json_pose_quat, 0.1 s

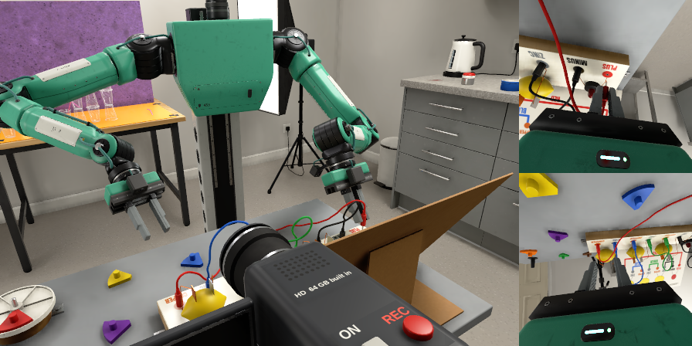R 649 -295 126, 73 31 -61, -39 92 0, 32. L 687 169 78, 55 11 -83, -18 98 1, 11. Camera 1319 -284 507, -88 28 -38, 32 95 -3
{"right": {"position": [0.649, -0.295, 0.126], "rotation": [0.433, -0.178, 0.879, 0.087], "gripper": 0.032}, "left": {"position": [0.687, 0.169, 0.078], "rotation": [0.293, -0.085, 0.952, 0.034], "gripper": 0.011}}

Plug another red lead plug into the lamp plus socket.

{"left": {"position": [0.686, 0.169, 0.074], "rotation": [0.294, -0.088, 0.951, 0.025], "gripper": 0.000}}
